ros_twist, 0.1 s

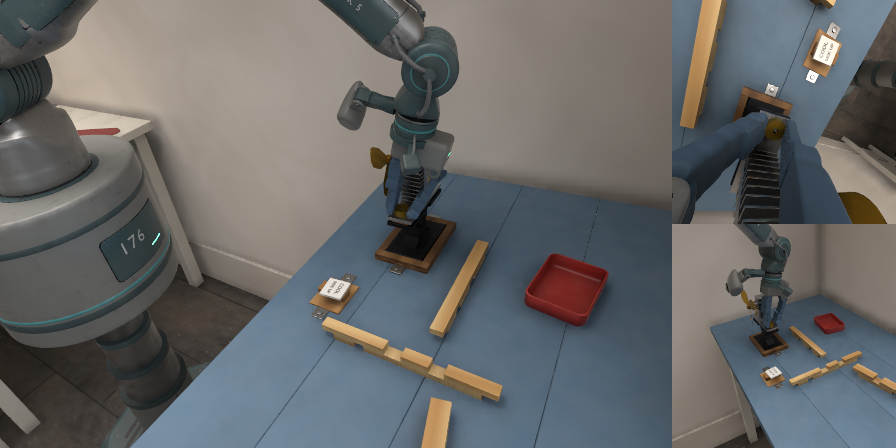R 623 114 921, -23 5 -97, -95 19 24, 22. Base. Camera 733 -510 1340, -28 77 -58, 96 25 -12

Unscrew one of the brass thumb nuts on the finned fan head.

twist: {linear: {x: 0.003, y: -0.010, z: 0.001}, angular: {x: -0.01, y: 0.00, z: 0.78}}
gripper: {position: 0.034}
cmd_vel: {linear: {x: 0.000, y: 0.000}, angular: {z: 0.00}}
